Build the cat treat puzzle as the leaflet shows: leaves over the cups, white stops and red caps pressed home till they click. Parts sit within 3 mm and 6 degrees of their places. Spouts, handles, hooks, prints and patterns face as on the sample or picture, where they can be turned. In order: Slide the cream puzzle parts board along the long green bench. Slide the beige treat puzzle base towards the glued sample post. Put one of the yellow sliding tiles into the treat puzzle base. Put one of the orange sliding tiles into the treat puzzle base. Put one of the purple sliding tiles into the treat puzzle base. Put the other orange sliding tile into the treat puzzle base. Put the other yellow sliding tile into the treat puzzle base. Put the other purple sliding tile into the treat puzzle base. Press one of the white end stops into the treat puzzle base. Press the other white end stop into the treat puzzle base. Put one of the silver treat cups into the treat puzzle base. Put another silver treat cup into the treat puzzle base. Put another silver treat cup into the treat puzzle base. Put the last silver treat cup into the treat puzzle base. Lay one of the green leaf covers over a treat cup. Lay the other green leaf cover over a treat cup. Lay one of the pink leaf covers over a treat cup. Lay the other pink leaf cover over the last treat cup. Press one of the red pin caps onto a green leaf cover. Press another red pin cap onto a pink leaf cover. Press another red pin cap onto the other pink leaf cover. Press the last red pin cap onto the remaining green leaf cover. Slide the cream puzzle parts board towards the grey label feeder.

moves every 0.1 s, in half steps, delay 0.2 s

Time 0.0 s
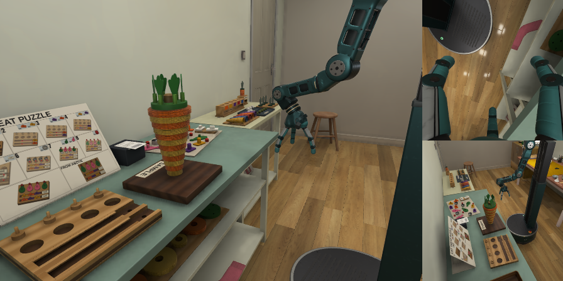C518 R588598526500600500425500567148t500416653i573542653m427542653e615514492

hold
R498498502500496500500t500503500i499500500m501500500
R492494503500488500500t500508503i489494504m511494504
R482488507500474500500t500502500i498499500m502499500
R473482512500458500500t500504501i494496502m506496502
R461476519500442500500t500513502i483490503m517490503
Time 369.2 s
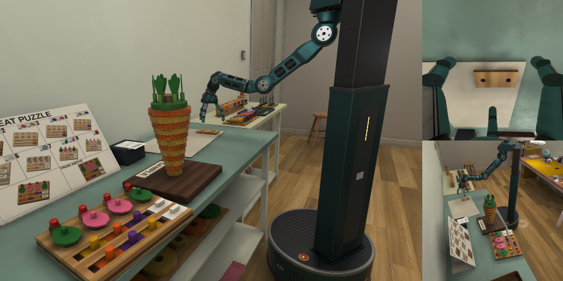C518 R497583628495599490560495420146t500419653i571541652m430541652e571541594

R571458429506502496500
R572460431508502493500
R572460431508504493500
R566462435506504494500
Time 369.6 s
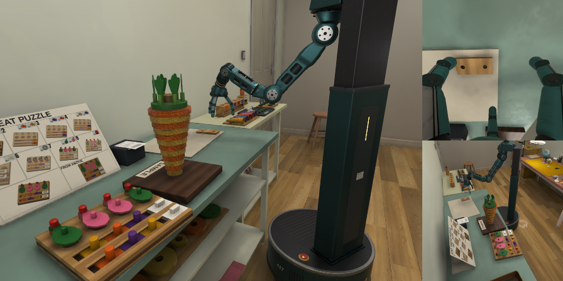C518 R512574614496600495558498419145t500420653i570541652m430541652e580550585

R556466444504502496500
R539476459504500496500
R524486474
R511494489
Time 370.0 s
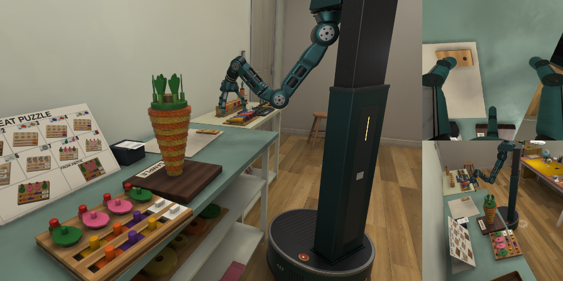C518 R525566601499600499557500418145t500420653i570541652m430541652e584554578

R504498498
hold
hold
hold
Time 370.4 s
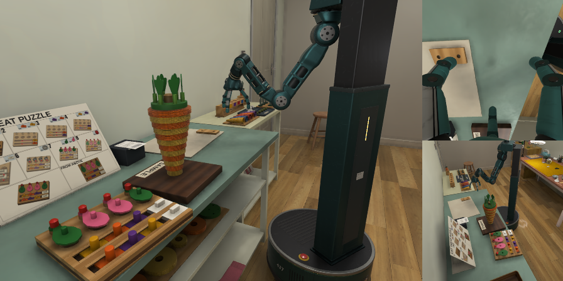C518 R527565599500600500557500418145t500420653i570541652m430541652e584554578

hold
hold
hold
hold
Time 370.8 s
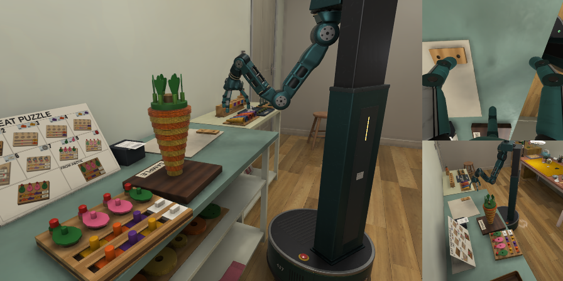C518 R527565599500600500557500418145t500420653i570541652m430541652e584554578

hold
hold
hold
hold
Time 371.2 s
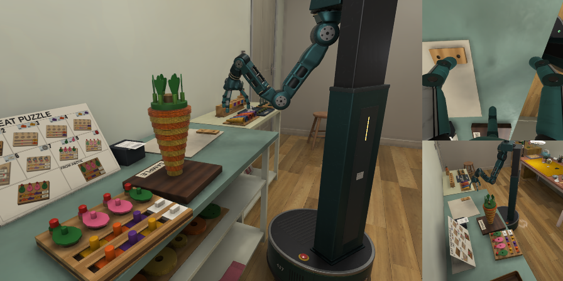C518 R527565599500600500557500418145t500420653i570541652m430541652e584554578

done
